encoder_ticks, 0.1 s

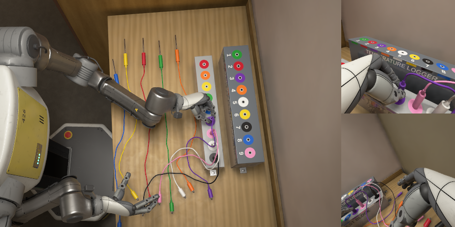R joints -29 9 -36 139 -28 -46 90, 406 -113 213, 54 67 -50, 78 -63 0, 104, tips 9 -10 133, 25 112 135, 7 113 135, -11 113 131. L joints 9 14 -30 102 -21 -58 103, 647 151 126, 53 -48 -70, -70 -72 -4, 1, tips 17 -38 134, 17 -63 136, 7 -48 68, -11 -46 60. Torso joints 856. Base. Camera 512 -169 1460, -1 24 -97, 100 2 -1
1714,2150,1634,3627,1733,1528,3077,104,9,-10,133,25,112,135,7,113,135,-11,113,131,2146,2205,1710,3209,1804,1393,3223,1,17,-38,134,17,-63,136,7,-48,68,-11,-46,60,856,0,0,2048

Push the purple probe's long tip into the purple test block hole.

1715,2150,1633,3628,1733,1526,3077,104,9,-10,133,25,112,135,7,113,135,-11,113,131,2147,2204,1710,3212,1808,1386,3219,0,17,-37,134,17,-64,136,7,-48,68,-11,-46,60,855,0,0,2048
